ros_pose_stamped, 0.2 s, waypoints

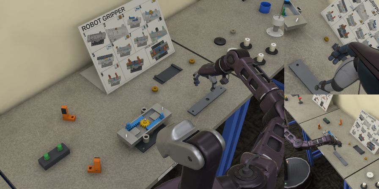R 585 -382 116, 5 -6 -100, 83 55 1, 49, tips 12 9 105, 20 70 105, 5 70 105, -8 34 56, -18 33 50. Base. Camera -245 235 1046, 66 -28 -70, -39 -92 0
pose: {position: {x: 0.5848, y: -0.3821, z: 0.1162}, orientation: {x: 0.473, y: 0.880, z: -0.012, w: 0.036}}
gripper: {position: 0.0488}
thumb: {thumb_x: 0.0125, thumb_y: 0.0087, thumb_z: 0.1046}
index: {index_x: 0.0199, index_y: 0.0701, index_z: 0.1053}
middle: {middle_x: 0.0050, middle_y: 0.0701, middle_z: 0.1052}
ring: {ring_x: -0.0081, ring_y: 0.0337, ring_z: 0.0558}
little: {little_x: -0.0181, little_y: 0.0328, little_z: 0.0504}
base: {forward: 0.0000, left: 0.0000, turn_left: 0.000}

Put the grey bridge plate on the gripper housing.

pose: {position: {x: 0.6041, y: -0.4223, z: 0.0741}, orientation: {x: 0.536, y: 0.844, z: -0.004, w: 0.010}}
gripper: {position: 0.0487}
thumb: {thumb_x: 0.0126, thumb_y: 0.0084, thumb_z: 0.1046}
index: {index_x: 0.0199, index_y: 0.0700, index_z: 0.1053}
middle: {middle_x: 0.0050, middle_y: 0.0709, middle_z: 0.1051}
ring: {ring_x: -0.0082, ring_y: 0.0341, ring_z: 0.0546}
little: {little_x: -0.0173, little_y: 0.0328, little_z: 0.0500}
base: {forward: -0.0002, left: 0.0004, turn_left: 0.000}
